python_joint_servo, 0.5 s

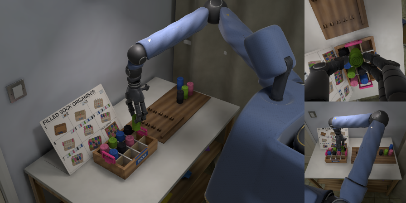R joints 114 13 -112 103 -69 20 6, 712 63 980, -1 0 -100, -99 12 1, 36, tips 0 -29 176, 15 31 178, -15 28 178. Torso joints 646. Base. Camera -331 873 1960, 62 -55 -56, -66 -75 0
arm.servo_j([1.997, 0.229, -1.958, 1.797, -1.204, 0.345, 0.102])
arm.gripper.move(0.036)
arm.move_thumb(0.000, -0.029, 0.176)
arm.move_index(0.015, 0.031, 0.178)
arm.move_middle(-0.015, 0.028, 0.178)
torso.move(0.646)
base.move(0.000, 0.000, 0.000)

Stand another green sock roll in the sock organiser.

arm.servo_j([1.968, 0.205, -1.976, 1.797, -1.202, 0.296, 0.119])
arm.gripper.move(0.021)
arm.move_thumb(0.000, -0.027, 0.176)
arm.move_index(0.015, 0.028, 0.177)
arm.move_middle(-0.015, 0.026, 0.177)
